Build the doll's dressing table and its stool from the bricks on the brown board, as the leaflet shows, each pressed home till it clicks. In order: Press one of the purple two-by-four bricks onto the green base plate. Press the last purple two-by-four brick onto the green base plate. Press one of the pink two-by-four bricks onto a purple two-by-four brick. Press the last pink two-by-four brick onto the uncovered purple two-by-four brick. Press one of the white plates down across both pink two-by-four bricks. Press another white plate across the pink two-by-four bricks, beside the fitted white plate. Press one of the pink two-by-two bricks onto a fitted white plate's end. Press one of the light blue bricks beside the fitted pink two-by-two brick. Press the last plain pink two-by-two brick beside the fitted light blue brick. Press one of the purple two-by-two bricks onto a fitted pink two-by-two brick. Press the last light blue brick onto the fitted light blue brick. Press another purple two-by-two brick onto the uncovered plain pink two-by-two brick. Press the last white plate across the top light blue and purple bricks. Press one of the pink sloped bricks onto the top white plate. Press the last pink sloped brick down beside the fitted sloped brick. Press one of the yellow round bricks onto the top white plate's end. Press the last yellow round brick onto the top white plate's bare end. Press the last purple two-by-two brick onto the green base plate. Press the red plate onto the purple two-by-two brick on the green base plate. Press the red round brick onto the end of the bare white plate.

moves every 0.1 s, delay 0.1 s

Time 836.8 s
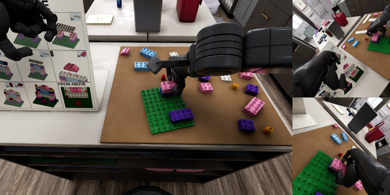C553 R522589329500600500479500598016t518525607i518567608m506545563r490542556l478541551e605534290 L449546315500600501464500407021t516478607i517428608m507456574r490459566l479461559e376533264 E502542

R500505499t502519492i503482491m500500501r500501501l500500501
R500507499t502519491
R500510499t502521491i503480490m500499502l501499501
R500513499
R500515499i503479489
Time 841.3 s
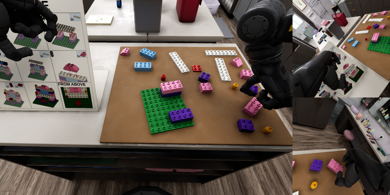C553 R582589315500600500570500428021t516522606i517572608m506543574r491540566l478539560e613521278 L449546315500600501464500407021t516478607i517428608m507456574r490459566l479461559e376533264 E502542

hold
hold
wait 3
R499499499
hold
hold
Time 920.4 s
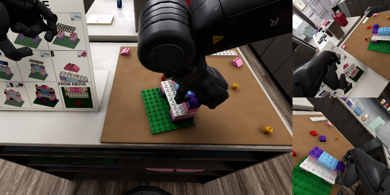C553 R531578307498600502597501523015t517525607i517567608m506545563r490543556l478541551e577500285 L449546315500600500464500407021t516478607i517428608m507456574r490459566l479461559e376533264 E502542

R501510499
R501508499
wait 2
R501503499t500509497i501491497
R501500499t500500501i500499500
R501499499t500499500i500501500
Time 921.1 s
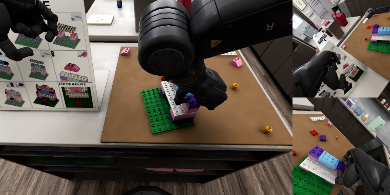C553 R531579307498600502597501523016t517525606i517568607m506545563r490543556l478541551e577500286 L449546315500600500464500407021t516478607i517428608m507456574r490459566l479461559e376534265 E502542

R501495500t500498500i500502500
R505485505501497500500t500497500i500503500
R510476513501493500500i500503500m500499502r500499502l500499501
R521480529500485500500m500499506r500498504l500499503e527502491
R530493542500479500500r500497505l501498506e534511495
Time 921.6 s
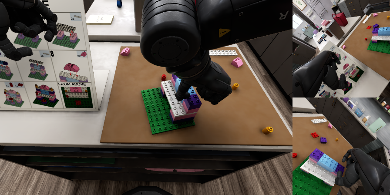C553 R532574309498600502596501527020t517522607i517570607m506544563r490543556l478541551e580499283 L449546315500600500464500407021t516478607i517428608m507456574r490459566l479461559e376533264 E502542

R536504552500475500500m500500506r500499506e539519497
R538510555500473500500i499501501m500500506l500500502e539523498
R537512554500473499500t499500500r500501503l500500502
R537512554501472499500r500500502
R537513553501473499500r500500502
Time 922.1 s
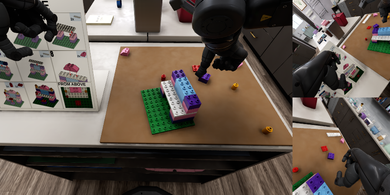C553 R547575333498600499579502562020t517522607i517572608m506543573r490541563l478540556e597508282 L449546315500600500464500407021t516478607i517428608m507456574r490459566l479461559e376533264 E502542

R537513554501473500500l500500502
R537513554501473500500r500499501
R537512554502473500500r500499501l501500501e518524499
R536512553502473500500l501500501
R536512554502473500500
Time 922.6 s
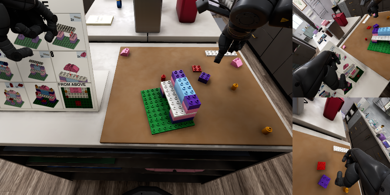C553 R564581359499600499544502590021t516522607i517572608m506543574r490540566l478539559e609520281 L449546315500600500464500407021t516478607i517428608m507456574r490459566l479461559e376534264 E502542

R535513552501474500500
R533514549501475500500
R525514538502481500500
R516512525502487500500
R507507511
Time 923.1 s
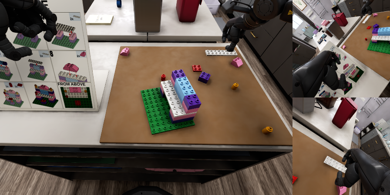C553 R580588382500600499505501600021t516522607i517572608m506543574r490540566l479539560e610532286 L449545315500600500464500407021t516478607i517428608m507456574r490459566l479461559e376533264 E502542

hold
R499500500
hold
hold
R499504499
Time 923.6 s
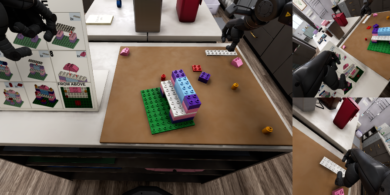C553 R581590385500600500500500600021t516522607i517572608m506543574r490540566l479539560e609535287 L449545315500600500464500407021t516478607i517428608m507456574r490459566l479461559e376533264 E502542

R498510499501499500500
R498519499
R499523499i500499500
R500519499t501503499i501497499m500500499r500500499l500500499
R500509499t501500500i500499500m500500501r500501500l500499500
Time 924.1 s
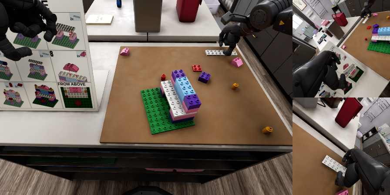C553 R581596385500600500499500600021t516522607i517572608m506543574r490540566l479539560e610538288 L449545315500600500464500407021t516478607i517428608m507456574r490459566l479461559e376533264 E502542

Rt500501500l500499500
Rm500500501r500500501l500500501
R500499499
Rt501504500i501495500l500501500
Rt501505500
Ri501495500
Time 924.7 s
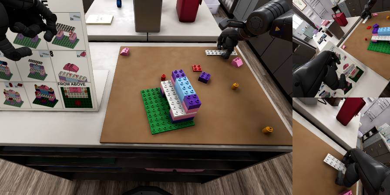C553 R581599385500600500499500600018t517524607i517570608m506543575r490540566l478539560e610539288 L449545315500600500464500407021t516478607i517428608m507456574r490459566l479461559e376533264 E502542

Rt500500499i500498499
Rt500504498i501494497m500500498r500500498l501500498
Rt500509496i501490495m500500497r500500497
Rt501511496i502490495m500500497l501500497
Rt501512496i502489496m500500497r500500497
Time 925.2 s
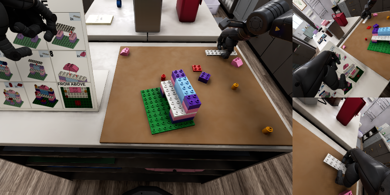C553 R581599385500600500499500600015t517525607i517567608m506543572r490540564l479539558e610539288 L449545315500600500464500407021t516478607i517428608m507456574r490459566l479461559e376533264 E502542

Rm500500497r500500497l501500497
Rm500500497r500500497
Rm500500497r500500497l500500498
R500498499t501512495i502489495m500500497r500500497l500500498
R498489497500501500500
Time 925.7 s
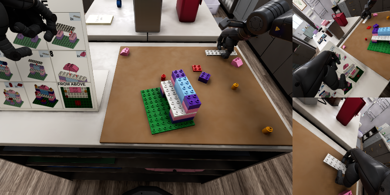C553 R581599385500600500499500600015t517525607i518567608m506544568r490540560l479540554e610539288 L449545315500600500464500407021t516478607i517428608m507456574r490459566l479461559e376533264 E502542

R495478493500503500500m500500497r500501497l500501498e499484496
R484468481500511500500e500473491
R473467467500518500500
R464471456500524499500m500501498r499501499l500501499
R462478452500527499500
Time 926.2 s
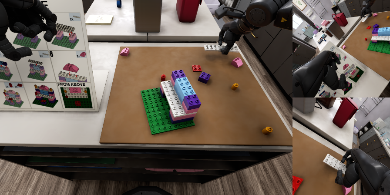C553 R574588377499600501516499599015t517525607i518567608m506544564r491541557l479541552e610530285 L449545315500600500464500407021t516478607i517428608m507456574r490459566l479461559e376533264 E502542

R460482451500529500500
R460483450500530500500r500502499l500501499
R460482449499530500500e471471505
R461482449499529499500e465471507
R460482449499529499500e462472507
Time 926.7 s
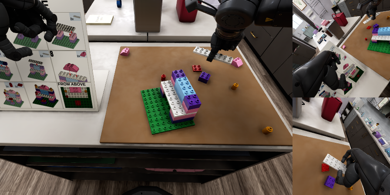C553 R556579354500600501559499581015t517525607i518567608m506545563r490543556l478542551e603517283 L449546315500600500464500407021t516478607i517428608m507456574r490459566l479461559e376533264 E502542

R460483449499529500500e460475507
R459483449499530500500
R460484449499530500500
R461487451498528500500e453478501
R464493454498526500500e453477496
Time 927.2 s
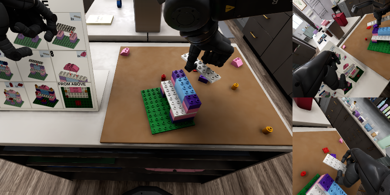C553 R537572330501600501590498544015t517525607i518567608m506545563r490543556l478542551e585505286 L449546315500600500464500407021t516478607i517428608m507456574r490459566l479461559e376533264 E502542

R474503466499519500500e463485498
R485511479499511500500e479497503
R495511491499505501500
R499506497
hold
